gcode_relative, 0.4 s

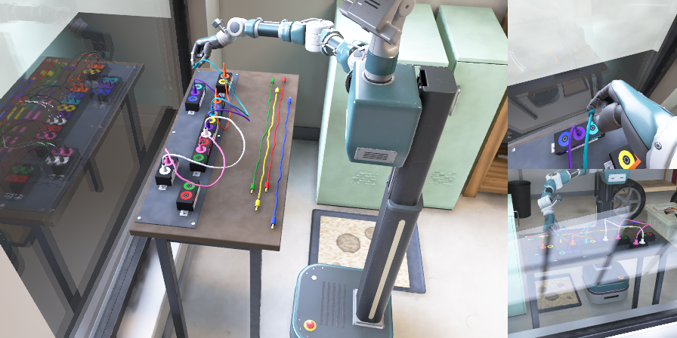R 684 -508 148, 36 53 -77, 82 -57 0, 0, tips 0 42 120, 19 54 124, 6 45 63, -10 43 55, -22 42 51. Base. Camera 197 1061 1120, 12 -72 -69, -99 -16 0

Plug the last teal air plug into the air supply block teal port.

G91 G1 X1.3 Y-0.4 Z-40.4 A0.5 B-0.2 C-0.2 S0.0
M100 (thumb) -0.1 -2.6 1.0
M100 (index) -0.8 3.3 1.8
